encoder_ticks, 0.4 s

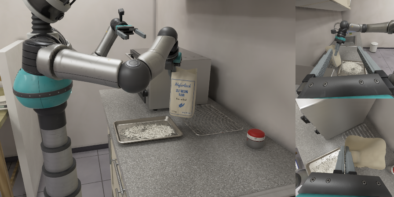R joints 79 38 -66 97 -96 71 0, 502 -22 222, 32 51 -80, 83 -55 -2, 2. L joints 36 40 11 111 -64 87 -30, 376 144 379, 20 -97 -17, -98 -20 -1, 80. Torso joints 330. Camera 131 -953 496, 25 90 -35, 96 -27 0
2947,2479,1294,3154,957,2852,2050,2,2453,2503,2171,3307,1320,3039,1702,80,330

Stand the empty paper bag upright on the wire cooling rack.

2988,2326,1269,2897,895,2831,2051,3,2453,2503,2172,3306,1320,3039,1701,80,330
